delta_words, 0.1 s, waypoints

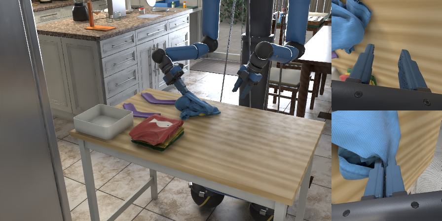R 72 608 1567, 54 68 -50, 63 -72 -30, 7. L 317 583 1465, -40 91 14, 59 37 -72, 40. Base. Camera 1505, -1 41 91, 100 3 0

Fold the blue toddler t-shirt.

R left 2 down 3 near 25 tipaway 0 open 1 L tipnear 1 B501500500
